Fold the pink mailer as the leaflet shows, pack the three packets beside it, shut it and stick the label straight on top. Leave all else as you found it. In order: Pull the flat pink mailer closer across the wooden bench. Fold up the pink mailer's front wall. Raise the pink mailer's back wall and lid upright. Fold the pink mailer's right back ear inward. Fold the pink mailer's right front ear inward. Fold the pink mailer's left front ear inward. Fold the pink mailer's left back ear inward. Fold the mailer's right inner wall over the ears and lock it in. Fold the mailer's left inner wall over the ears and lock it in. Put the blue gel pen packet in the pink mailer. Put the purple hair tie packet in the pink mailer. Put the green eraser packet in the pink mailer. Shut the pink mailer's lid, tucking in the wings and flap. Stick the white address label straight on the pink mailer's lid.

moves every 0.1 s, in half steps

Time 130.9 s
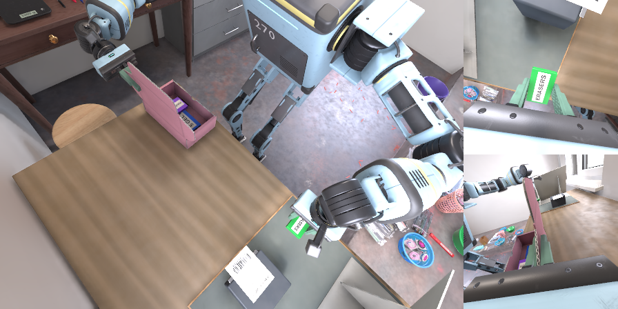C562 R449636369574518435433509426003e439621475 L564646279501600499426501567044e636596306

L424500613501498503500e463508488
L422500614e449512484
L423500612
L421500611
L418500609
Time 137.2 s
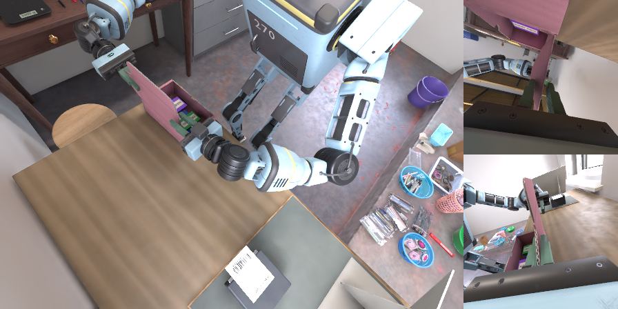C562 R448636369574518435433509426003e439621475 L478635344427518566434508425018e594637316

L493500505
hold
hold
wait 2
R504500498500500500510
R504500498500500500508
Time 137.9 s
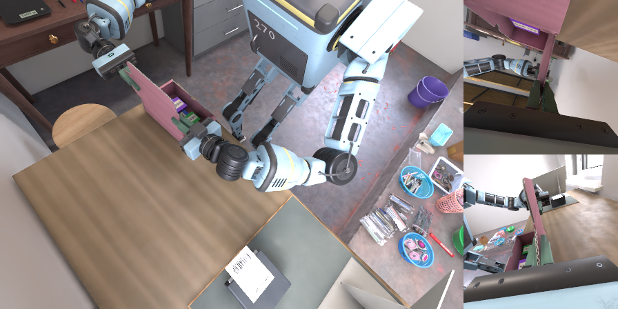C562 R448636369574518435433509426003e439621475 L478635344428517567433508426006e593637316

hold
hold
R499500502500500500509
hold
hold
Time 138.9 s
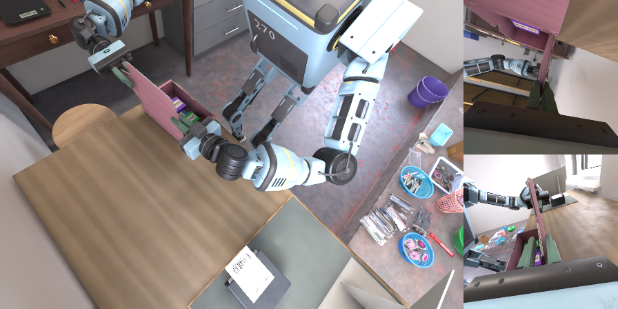C562 R443636374574518436434509426017e438620477 L478635345427517567434508426006e593637316

R433500556497498501496
R451500536
R467500509500498500494
R469502482
R487504467
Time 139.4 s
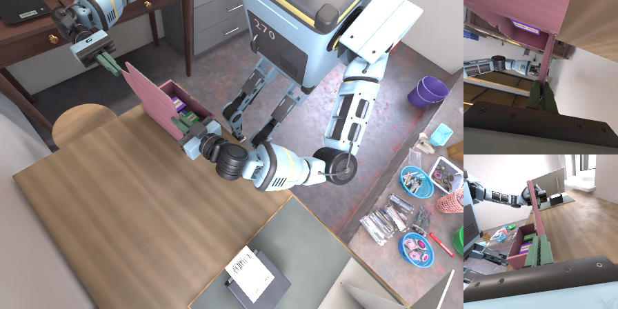C562 R430636381575518436434507425003e438619474 L478635345427517566434508426006e593637316

R517502463
R534500481
R536498505
R540496523e500494551
R553496529
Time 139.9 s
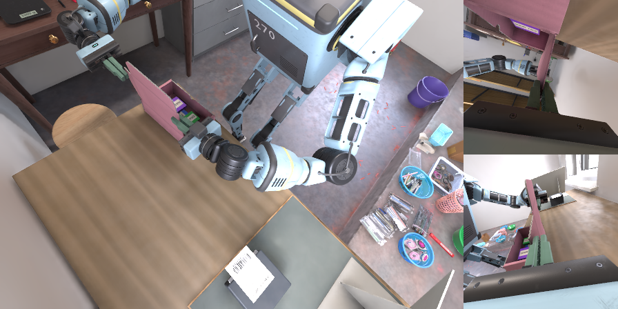C562 R437636378575518436434508425003e438619477 L478635345428517567433508426006e593637316

R563496518
R568496495
R557498485499500502500 L498500499496494502500
R538502490496498502500 L502502501493494505500
R529506503492498507500 L508502510485496514500
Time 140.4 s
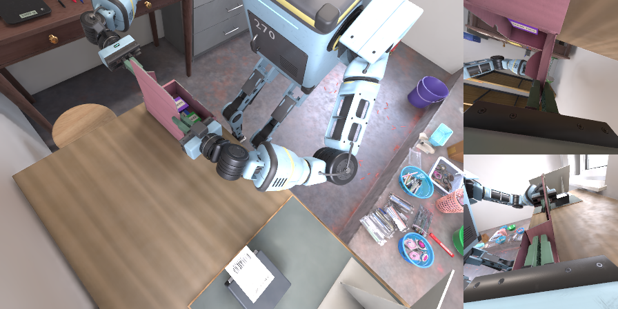C562 R450635379574518435434507426004e439620485 L478635345428517567433506426006e594637316

R532514516487498511500 L515504522470496527500
R530520524486498513500 L520506530462496533500
R525524524489498510500 L520510530462496533500
R520526521492500507500 L517512526463498532500
R518528517493500505500 L516516523463498532500e532514509
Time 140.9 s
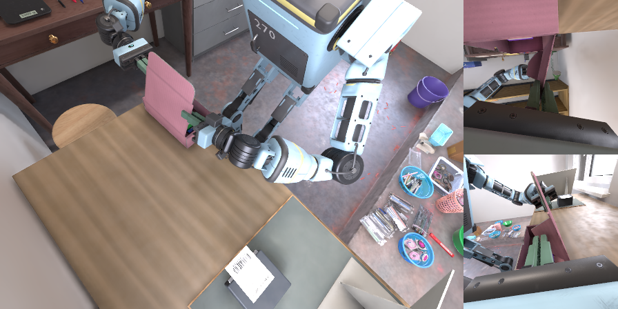C562 R458640385573518434434492425003e442622493 L484636352423516561438464430006e602642319

R516530516494500506500 L516518523465498533500
R514532515494500506500 L516522523465498533500
R512536512494500506500 L516524521466498531500
R510538511493500508500 L514526520467500529500
R502532513494500506500 L512524516473500526500
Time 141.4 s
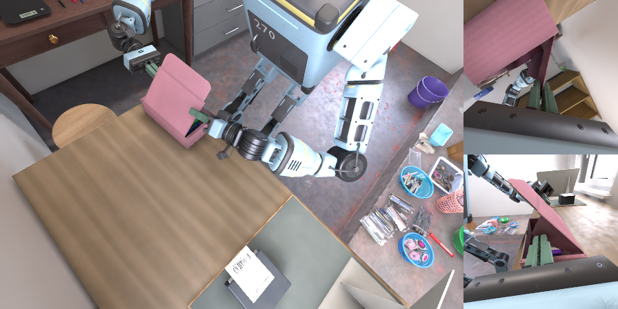C562 R462649389572518433435483426003e445625498 L489641357418513555454428448006e610647323

R484516519 L506518510483500518500
R472498516501500498511e495486504 L501510505492500509500
R473486510505498496500 L501506503
R479472500516500488531
R484452491529500475500
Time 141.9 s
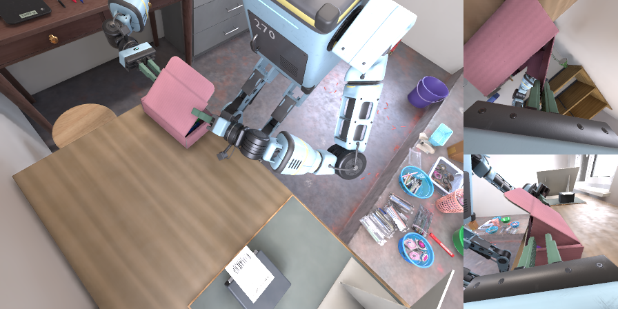C562 R457648392573518434434489425028e444622498 L490643359417511554460420455006e612649326

R485436486538500467532 L499504502500502500500
R484430484546500462500
R487438486541500466531
R492456490529500475500
R504476489516500484519
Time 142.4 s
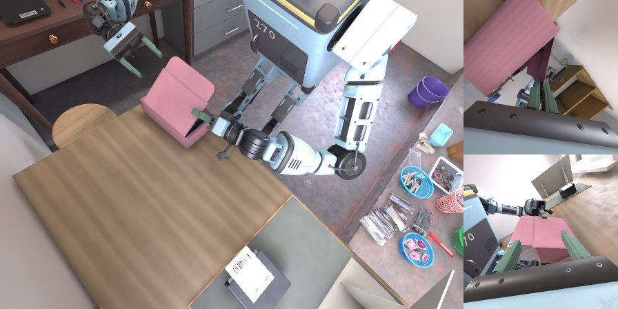C562 R453631389578517440438534429080e439616492 L490644359417511554460420455006e612649326

R518490481
R543498462500500500516 L500502500
R568502443496500502500e497512466
R565502445496500502500
R532500473
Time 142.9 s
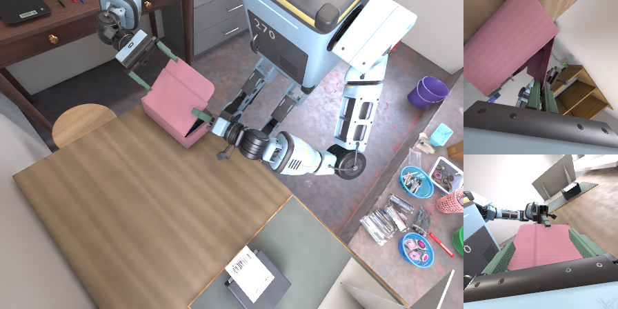C562 R466630378578516440439536430108e439618485 L490644359417511555460420455006e612649326

hold
hold
hold
R502514508498498503500
R507526516495496504500
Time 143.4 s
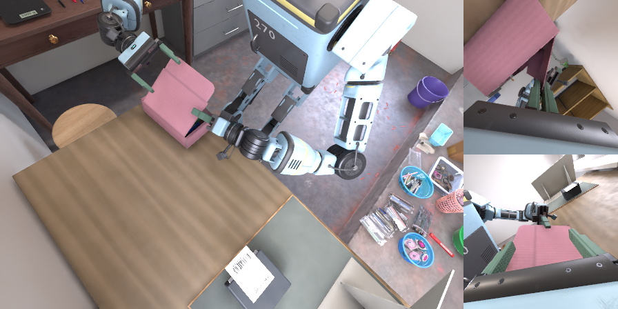C562 R467631378578517440439535429108e439618486 L490644359417511555460420455006e612649326

R509530517
R507532511
R505534507
R503536506503498499500
R502536504505498499500
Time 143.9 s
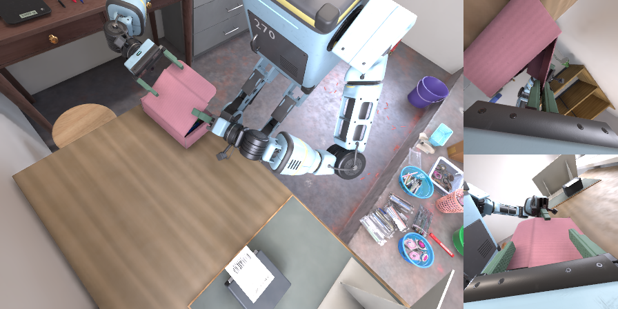C562 R468639381579516441440535428109e440621487 L490644359417512555460419457006e612650326

R500536500505500499487
R496532495498500503500
R492526493492502509481
R492528493493502512500
R491526492494500510482
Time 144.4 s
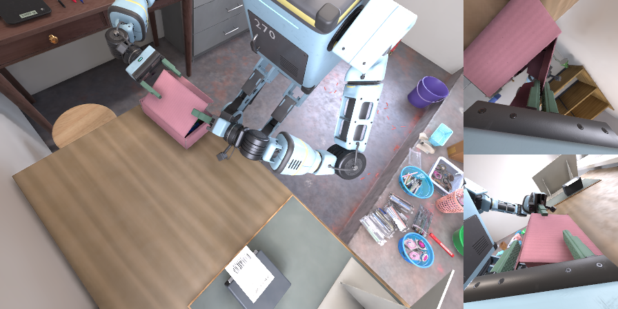C562 R468643380579515441439530426084e442624486 L490644358417512554460420456006e612649326

R489526491498500508500
R492524493502502504500
R491522495505502503500
hold
hold
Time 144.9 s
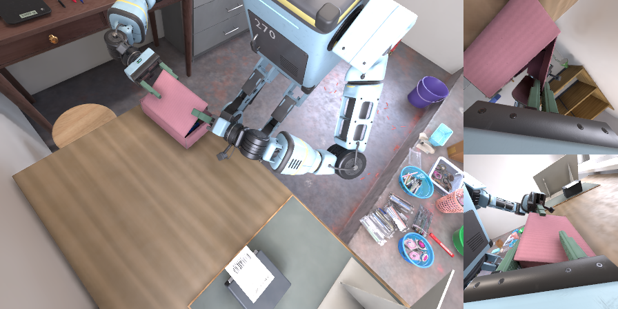C562 R467644379579515441439525425072e442625485 L490644359417512554460419456006e612649326

hold
R495522497505502503500 L501498503
R495522497504502505497 L501498503502502501500
R495524497502502504497 L501500503500502504500
R495524497501502505500 L502502504499502506500
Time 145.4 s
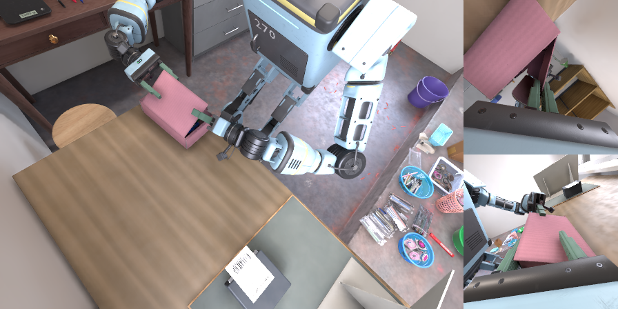C562 R467645379579515440439522424072e442626485 L490645359416511554462418458006e612650326

R497528498497502510500 L503504506495502509500
R497530501492504514500 L505508507491502511500
R497532501488504516500 L507510508488502512500
R498532499489504515500 L507510508488502512500
R497528498493504512500 L505510507488502512500
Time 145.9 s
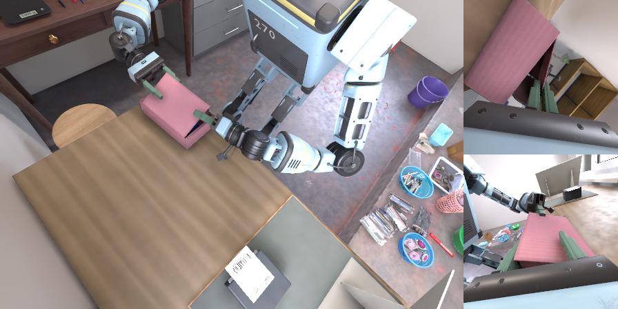C562 R468648380577516438437506423072e443628487 L491648360415509552471410468006e614653330

R497528498497504510503e500500504 L505510507488502512500
R497526498500504507500 L505512507488502512500
R497524498 L505512507491502511500
R495520497506504501500
L504504505500504500500
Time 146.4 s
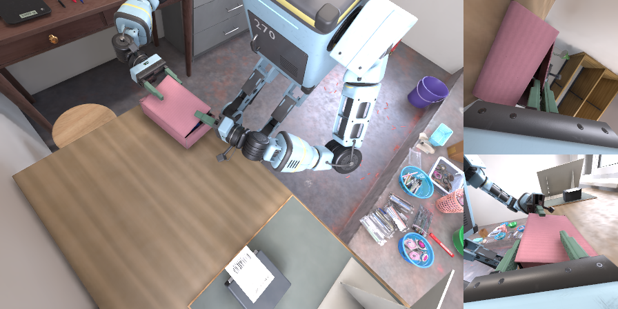C562 R469650381576516437437499423075e444628488 L492650361414506551479405477006e615656334

hold
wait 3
L502500504502504501510
L501496503
hold
hold
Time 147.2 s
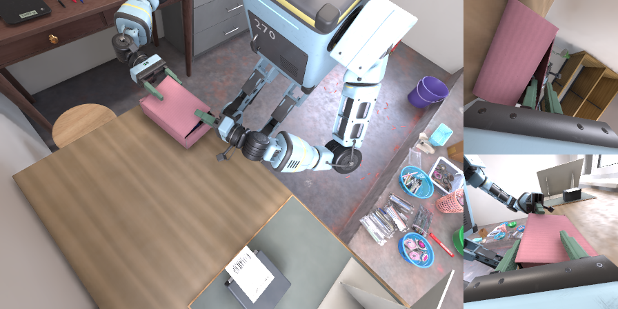C562 R469650381576516437437499423076e444628488 L492649361415506552479405477016e615656334

L502500497
L508500493
L528498479
R495514497507502500503 L548496465500500500504
R497512498 L557490454494504503500
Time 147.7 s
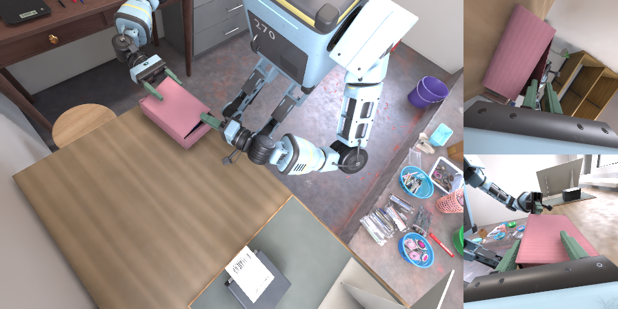C562 R468651380576517437436499423078e444628488 L498649357415506553479405477019e621654333

R498508499509502496515 L557482450486508508506
R501506503515500490500 L551470440468512519500
R504502505520496486503 L547460428452512523500
R504506505520496486500 L545466408460490505500e552442463
R502512501519498488489 L545476395476464486500
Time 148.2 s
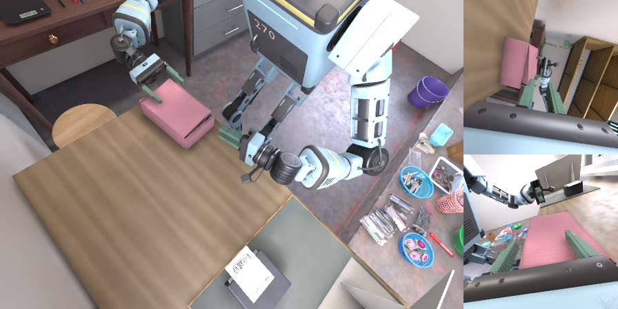C562 R469651381578517440438513423095e443627487 L512640338416513553488401507025e633645328

R501512498515500490500 L539484409487456479500
R499510495511500493500 L526490427494458478500
R498512496511498493500 L519494435497460477500e542404464
R497514494512498495488 L522492434498460480503e533402468
R493510492505500499500 L528494424497458485500e531428486
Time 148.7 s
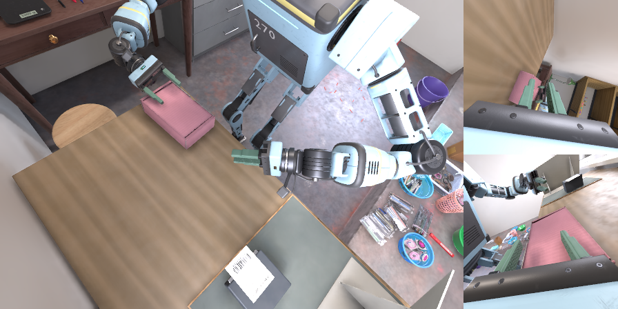C562 R468652380580517442439524424070e443628484 L521637317408535515465406505025e648619318

R495512493498500503500 L533496415496456486500e526472506
R493514492493500508496 L536500407497452489505e521508519
R493516492487502514500 L539506390497444498500e519538532
R496518495480502518500 L545512380493438508506e507580551
R500520500476500521500 L548518378491434516500
